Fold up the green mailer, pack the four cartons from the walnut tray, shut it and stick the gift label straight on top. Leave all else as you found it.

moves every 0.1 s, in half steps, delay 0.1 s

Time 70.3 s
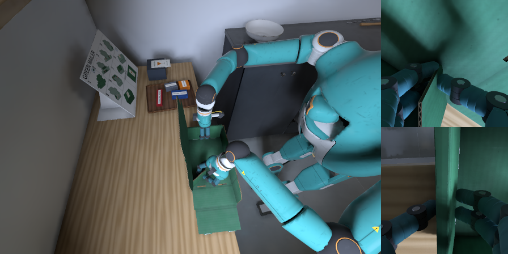C553 R509671368500600501517501401012t500487642i512517645m488516645e548615431 L510675316463593504558526423000t500499638i512487646m488489647e578623256

Rt500507498i500492498m500491498
Rt500508498i500492498m500492498
Rt500509497i500491497m500491497
Rt500510496i500491497m500491497
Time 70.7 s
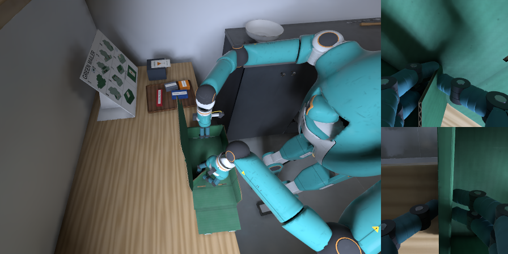C553 R509671368500600502517502401005t500490642i512513645m488512645e548615431 L510675316463593503558526423000t500499638i512487646m488489647e578623256

Rt500511495i500491497m500491497
Rt500512495m500491497
Ri500491497m500490496
Rt500514494i500490497m500489496
Rt500515493i500489496m500488496
Rt500516492i500488495m500488495
Rt500517491i500487495m500487495
Rt500518491i500486495m500486494
hold
Rt500519490i500486494m500485494
hold
Rt500515493i500489496m500489496
Rt500505498i500496499m500496499
Rt500499500i500501500m500501500
Rt500498500i500502500m500502500
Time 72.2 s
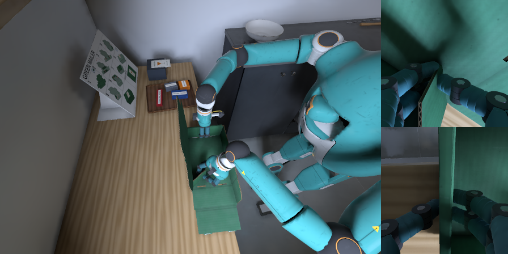C553 R509671368499600501517501401007t500489644i512513646m488512646e548614431 L510675316463593503558526423000t500499638i512487646m488489647e578623256

Rt500497500i500503500m500503500
Rt500497500i500504500m500504500
Rt500494501i500505500m500506500
Rt500492501i500506500m500507500
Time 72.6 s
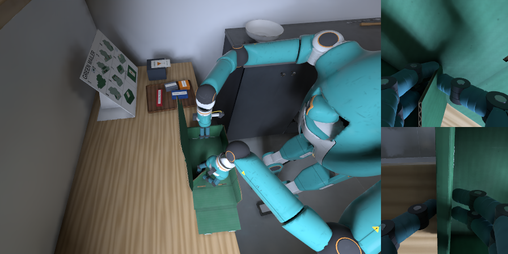C553 R509671368499600501517501401015t500485644i512518646m488516646e548614431 L510675316463593504558526423000t500499638i512487646m488489647e578623256

Rt500494501i500505500m500506500
Ri500504500m500503500
Rm500500501
Rm500499500
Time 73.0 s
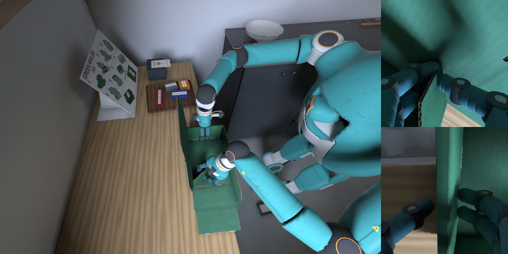C553 R509671368500600502517502401026t500479645i512523646m488522647e548614431 L510675316463593504558526423000t500499638i512487646m488489647e578623256

Ri500499501m500498500
Ri500497500
Ri500497500
hold
Rm500498500
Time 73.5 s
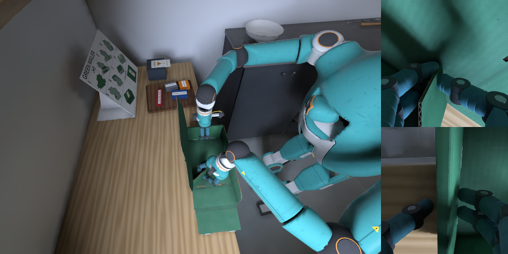C553 R509671368500600501517502401025t500479645i512522647m488521647e548614431 L510675316463593504558526423000t500499638i512487646m488489647e578623256

R496504500i500497500
R496506500
Rm500498499
hold
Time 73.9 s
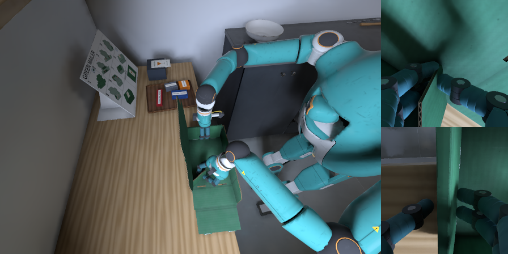C553 R509671368500600501517502401024t500479645i512521647m488520647e548615431 L510675316463593504558526423000t500499638i512487646m488489647e578623256

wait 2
Rt500504501
Rm500500501
Rt500504500m500501500
Rt500506500i500499500m500501500
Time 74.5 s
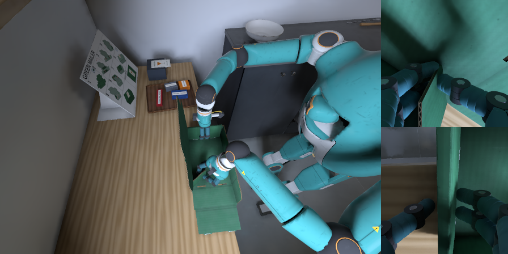C553 R509672368500600502517502401021t500483646i512521647m488520647e548615431 L510675316463593504558526423000t500499638i512487646m488489647e578623256

Rt500506500m500500499
hold
Rt500505500
Rt500501499i500498499
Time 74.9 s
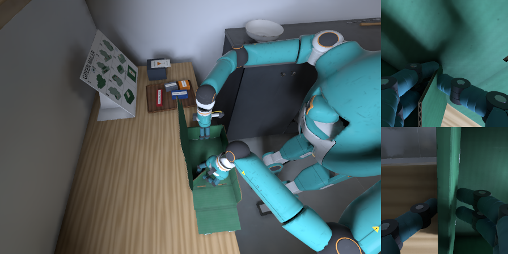C553 R509672368500600502517502401016t500488646i512521647m488520646e548615431 L510675316463593504558526423000t500499638i512487646m488489647e578623256

Rt500509495i500491497m500493498
Rt500518491i500484495m500486496
Rt500523487i500480492m500482493
Ri500484494m500487495
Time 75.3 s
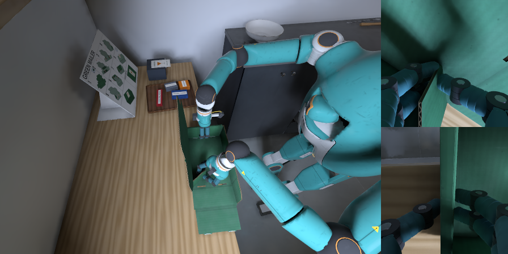C553 R509672369500600502516502401004t500493644i512514645m488513644e548615431 L510675316463593503558526423000t500499638i512487646m488489646e578623256

Rt500520489i500485495m500488496
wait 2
R498502495i500486494
R498508495
R496512494
R496516494
hold
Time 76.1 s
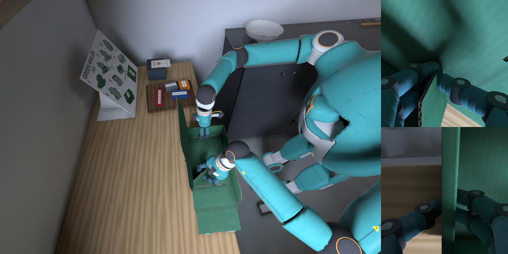C553 R509672369499600502516502401003t500493644i512514645m488512644e548615431 L510675316463593503558526423000t500499638i512487646m488489647e578623256

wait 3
L506528496
L506510496t500494498i500516494m500515494
L503508499t500498499i500506498m500505498
R498512495 Lt500500499i500499500m500500499
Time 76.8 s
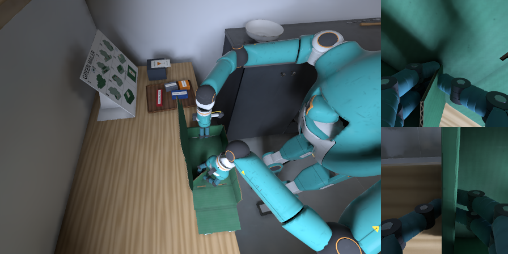C553 R509672369500600502517502401003t500493644i512514645m488512644e548615432 L510674315465594502558523422000t500500639i512487647m488488647e578623256

Lt500501499i500498499m500498499
Lt500503500i500497499m500498499
L500508500t500504501i500496500m500497500
R499512497
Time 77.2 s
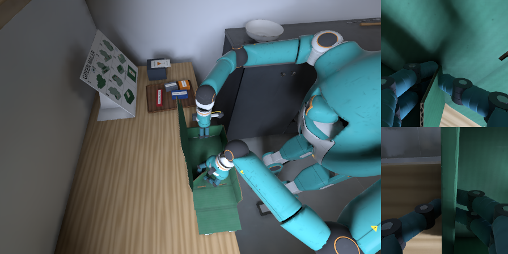C553 R509672368499600502517502401003t500493644i512514645m488512644e548615432 L511675315466594502559522422001t500503638i512484646m488485646e578623257

Lt500502500
R499514497 Li500497501
Li500496501
L500502500
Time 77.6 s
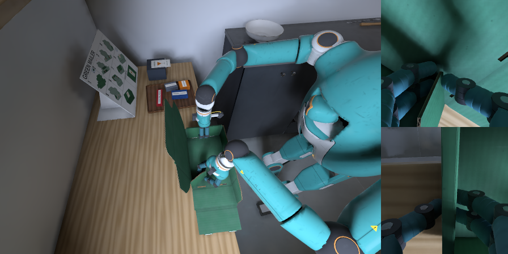C553 R509672368499600502517502401003t500493644i512514645m488513645e548615431 L511675315466594502559522422005t500505638i512483646m488484647e578623257

R499516497 L504488500
L511468500i500499500
L520444499i500502500
R501514498 L524432498501502498500t500510507i500505500m500502500
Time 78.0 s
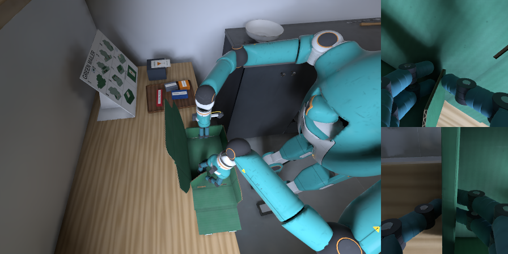C553 R509672368499600501517502401003t500493644i512514645m488513645e548615431 L513670315466594502559522422007t500505638i512480647m488483647e578620255

L518428503508512496500t500510506i500503499m500503499
Ri500486494m500488495 L505436515515526493500t500501502i500508497m500509497
L483448541522544491500t500487495i500513495m500515495
L463460570528556489500t500501501i500501500m500501500
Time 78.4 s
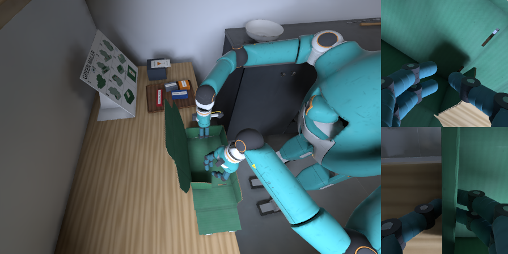C553 R509672368499600501517502401003t500493644i512514645m488513644e548615432 L516655317470595513548527417007t500511643i512486645m488489645e578614253

L452470595533560487500t500507503i500497502m500494502
L449480607533558487500
L454500613524542492500
L461518609514524497500t500502501
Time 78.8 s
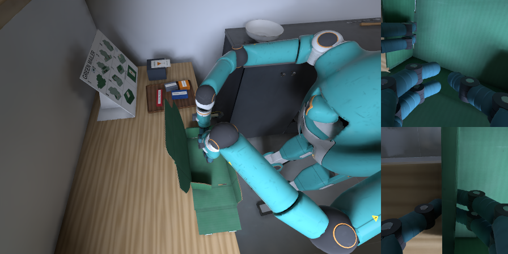C553 R509672368499600502517502401003t500493644i512514645m488513644e548615432 L507648339491590543515544411011t500514645i512486646m488487646e568614272

L473530597505512498500
L480532576
L491534563i500491503
L502530548i500485506
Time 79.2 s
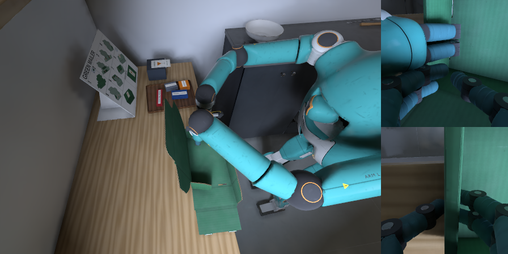C553 R509672369499600500516500401003t500494643i512515645m488514644e548615433 L501653357496588548509548413008t500516645i512496643m488486646e564614289

L501514520i500488504
L503512514i500487504
Li500487503
R501514492 Li500487503
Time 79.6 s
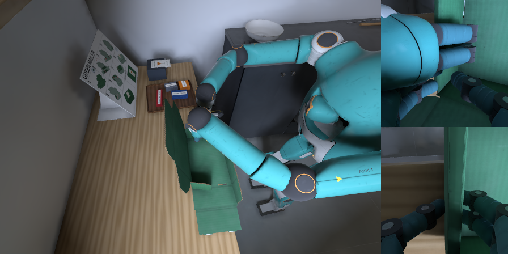C553 R509673369499600497516497401003t500495643i512515645m488514644e549616434 L501654360496587549509549413011t500516645i512489646m488485646e564614290

Li500487502
R501512492511498498500 L502512511i500487502
L502516511i500487502
L504516512i500487502e501496503
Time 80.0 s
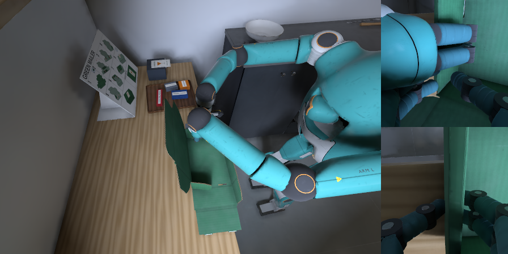C553 R509673369499600497515497401003t500495643i512515645m488515644e549616435 L500655360496587549508549413012t500516645i512487647m488485646e564615290

L505516510
hold
L504514512
Li500492501
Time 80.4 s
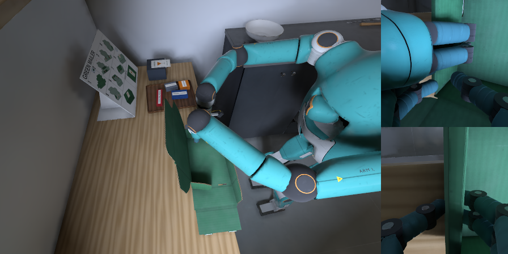C553 R509673369499600497515497401003t500495643i512515645m488515644e549616435 L500656359496587549509549413014t500516645i512483647m488485646e564614289

Li500493501
hold
L507514511i500494501
L507518511
L505518510i500495501
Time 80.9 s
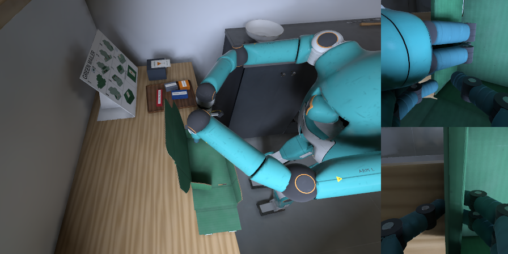C553 R509673369498600497515497401003t500495643i512515645m488515644e549616435 L500657359496587549509549414015t500516645i512482647m488485646e564615289

L505518510i500496501
L507516509i500498501
L507516509i500499501
hold
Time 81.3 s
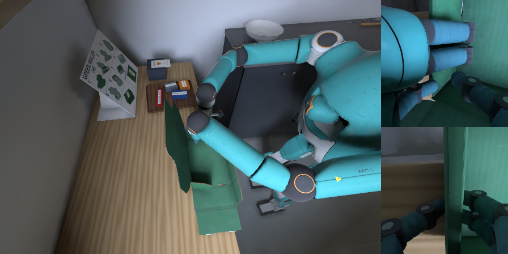C553 R509673369498600498515498401003t500495643i512515645m488514644e549616434 L500658360496587549509549414015t500516645i512481648m488485646e564615289

Li500501500
hold
Li500501499
Rt500516492i500486496m500488496 Li500501499
R500508494t500511494i500490497m500492497 L506514507i500502499
R500504494t500508496i500492498m500494498 L506518507
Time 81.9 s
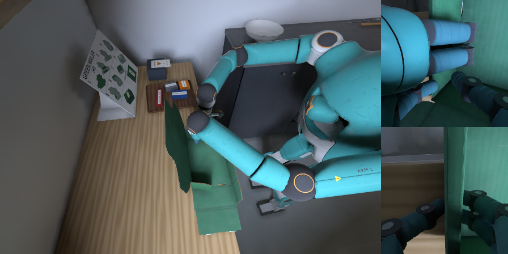C553 R509672369497600498516499401004t500494643i512516645m488515645e549616434 L500658360496587549509549414014t500516645i512483647m488485646e564615290

Rt500506498i500494499m500496500 L506518507i500502499
Rt500505498i500495499m500497500 L506520507i500503499
Rt500504499i500496500m500498500 Li500504499
Rt500503499i500496499 L506520507
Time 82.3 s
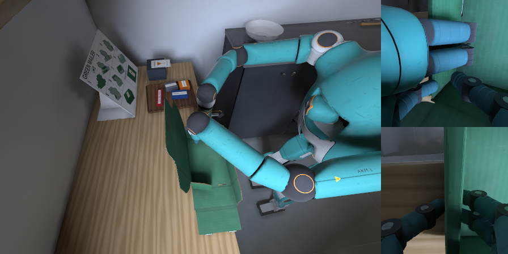C553 R509672369497600498515499401005t500494644i512516646m488516645e549616434 L500658360496587550509550414014t500516645i512483647m488485646e564616289

Ri500496499 L506522507i500505499
Rt500502499i500497499m500498499
Li500506499
Rm500499500
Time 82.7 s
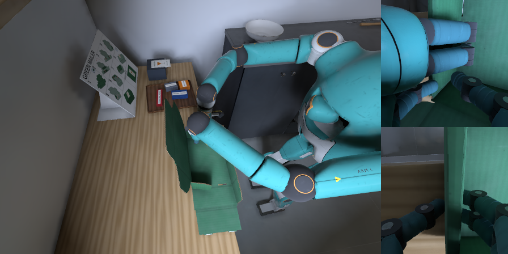C553 R509673369498600498515499401006t500493644i512517646m488516645e549616434 L500658360496587550509550414014t500516645i512483647m488485646e564616289

Rt500502500 Li500506499
Li500506499
Li500507499
L507524505
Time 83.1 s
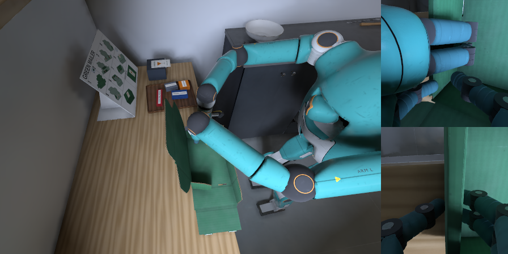C553 R509673369498600498515499401006t500493644i512517646m488516646e549616434 L500658360496586550509550414014t500516645i512484647m488485646e564616289

L507528505
L505532504i500507498
L505534504
L506536502
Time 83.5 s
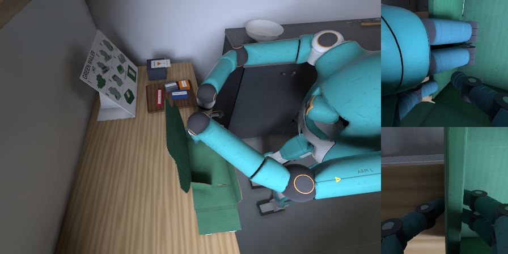C553 R509673369498600499515499401006t500493644i512517646m488516646e549616434 L500658360496586551509551414014t500516645i512484647m488486646e564616289

L506536502i500508498
L506536502
Li500510499
hold
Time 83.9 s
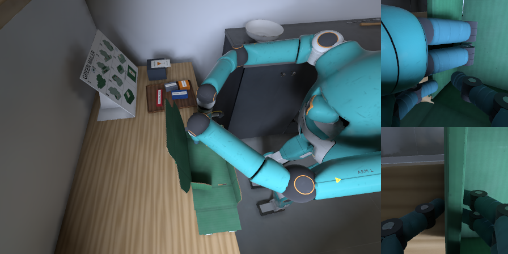C553 R509673369498600499516499401006t500493644i512517646m488516646e549616434 L500659360496586551509551414014t500516645i512483646m488485646e564616289

Li500511499m500500501
hold
hold
L506536502i500512498
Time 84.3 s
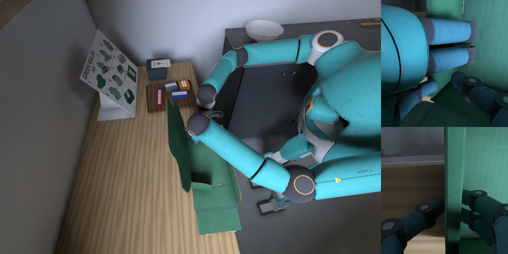C553 R509673369498600499516500401006t500493644i512517646m488516646e549616434 L500659360496586551509551414014t500516645i512483647m488485647e564616289

Rt500505498i500495499m500496499 L505534504
Rt500512494i500489497m500490497 L506512507m500500499
Rt500519489i500483494m500484494 L507490505i500513497
Rt500520488i500482493m500484493 L510470495
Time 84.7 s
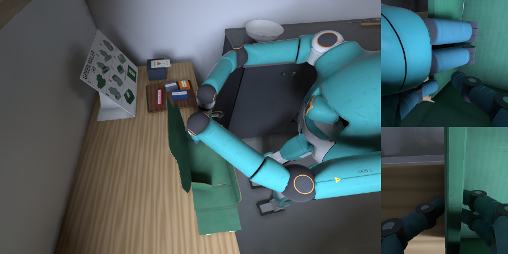C553 R509673369498600499516500401004t500494644i512515646m488515645e549616434 L501657360497587549509549413008t500516645i512495645m488486646e564616290

R498498495t500515491i500487495m500488495 L517454472i500504498
R499498497t500505498i500496499m500496499 L532452425i500497501
R498498499t500499500i500501500m500501500 L545464380497502503500t500501500i500493501m500499501
Rt500497500i500502500m500503500 L552474359493508506500i500501498e546500366
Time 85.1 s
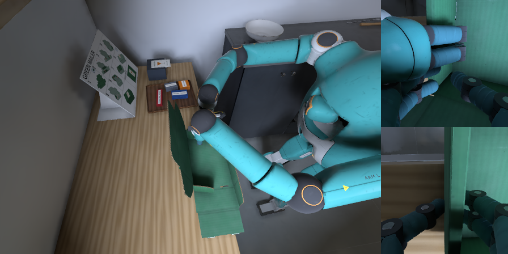C553 R511670365495600501520502402006t500493644i512517646m488515646e548614431 L505650348495588547509547412018t500516645i512476650m488485646e566615276

R483510528t500497500i500503500m500504500 L558484357489518511500t500502500i500512495m500498501
R498472506t500496500i500505500m500504500 L548504371487520517500i500500499
R502438501t500489501i500506500m500506500 L544514377487520517500t500502500i500495501m500498500
R501420498i500503500m500503500 L544522377486520516500i500495501
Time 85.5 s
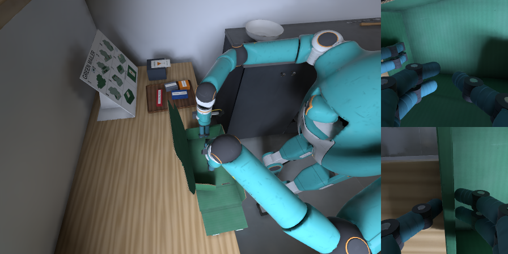C553 R509665368499600502516502401016t500487644i512521646m488520646e547611432 L515649320491591540493539408016t500518645i512486646m488484647e578614252

R501426498t500492501i500499501m500500501 L540528387487518512500
R500456500i500498500 L525520428493510508500
R502486501t500498500i500498500 L509508476
Rm500499500
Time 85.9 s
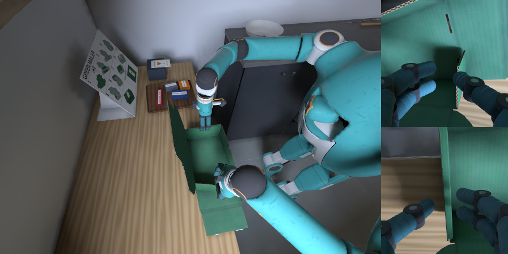C553 R509654368500600502516502401024t500480645i512521647m488521647e546606431 L521653304487593535483533407019t500519646i512483647m488483647e588615241

hold
hold
R500502500
R502502501 L501502498
hold
